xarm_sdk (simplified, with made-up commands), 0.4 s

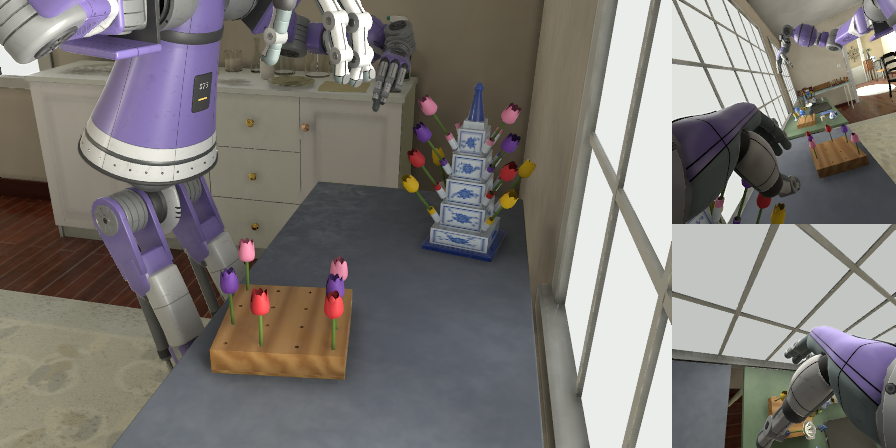R 538 -430 525, 0 0 -100, 97 -26 0, 96, tips 15 -12 123, 21 106 124, 4 106 125, -13 107 122. L 280 290 317, 0 -57 -82, -47 72 -50, 38, tips 15 -20 125, 24 -73 126, 7 -72 125, -10 -41 66. Base. Camera 836 -944 622, -43 81 -40, 88 47 1
right.set_servo_cartesian([538.4, -430.2, 525.1, 179.9, 0.2, 75.1])
right.set_gripper_position(850)
right.move_thumb(14.9, -12.0, 123.1)
right.move_index(21.1, 105.6, 124.2)
right.move_middle(3.9, 106.3, 125.3)
right.move_ring(-12.5, 106.7, 121.6)
left.set_servo_cartesian([280.2, 290.0, 317.3, -148.4, -15.8, -156.4])
left.set_gripper_position(333)
left.move_thumb(14.6, -20.2, 124.8)
left.move_index(23.6, -73.0, 125.7)
left.move_middle(6.7, -72.5, 125.1)
left.move_ring(-9.9, -40.6, 65.8)
base.move(0.0, 0.0, 0.0)

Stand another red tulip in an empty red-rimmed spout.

right.set_servo_cartesian([538.3, -430.1, 526.2, 179.8, 0.2, 75.1])
left.set_servo_cartesian([304.3, 192.5, 302.0, -153.0, -15.4, -150.4])
left.move_thumb(14.7, -20.0, 124.8)
left.move_index(23.5, -73.6, 125.7)
left.move_middle(6.7, -73.0, 125.1)
left.move_ring(-9.9, -40.6, 65.2)
base.move(0.0, -0.1, 0.0)
